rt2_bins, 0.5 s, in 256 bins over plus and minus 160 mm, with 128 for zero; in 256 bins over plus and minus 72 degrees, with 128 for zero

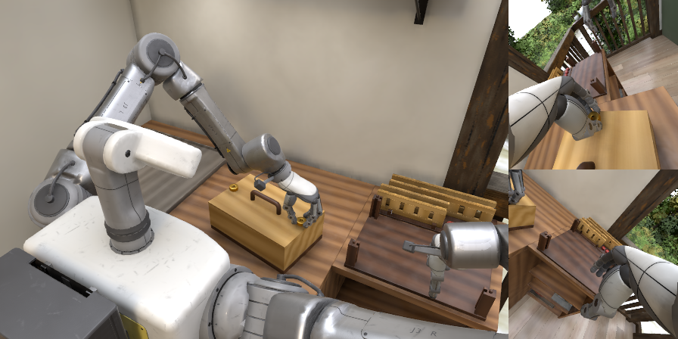R 446 -442 176, 0 0 -100, 100 9 0, 70, tips 12 8 134, 25 94 136, 6 94 135, -11 94 131. L 524 -97 126, 0 0 -100, -34 94 0, 17, tips 16 -33 134, 25 -64 135, 6 -69 136, -11 -62 132. Base. Camera -243 -403 866, 71 42 -57, 50 -87 -2

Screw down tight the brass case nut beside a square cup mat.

0 128 128 128 128 128 128 83 128 128 128 128 128 128 128 128 128 128 128 128 128 128 128 128 128 128 251 128 128 128 128 128 128 128 129 127 128 128 128 128 128 128
